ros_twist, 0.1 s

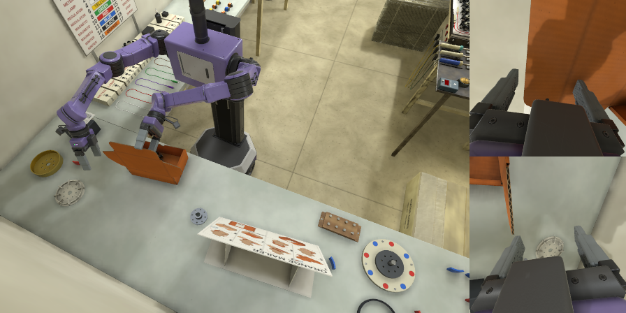R 734 -133 193, 34 19 -92, 81 44 39, 86. L 622 81 262, 94 23 -26, -25 -6 -97, 94. Base. Camera 930 672 1105, -45 -27 -85, -47 88 -3

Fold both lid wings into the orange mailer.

right_twist: {linear: {x: 0.000, y: 0.000, z: 0.000}, angular: {x: 0.00, y: 0.00, z: 0.00}}
right_gripper: {position: 0.086}
left_twist: {linear: {x: -0.021, y: -0.010, z: -0.040}, angular: {x: 0.00, y: 0.00, z: 0.00}}
left_gripper: {position: 0.094}
cmd_vel: {linear: {x: 0.000, y: 0.000}, angular: {z: 0.00}}
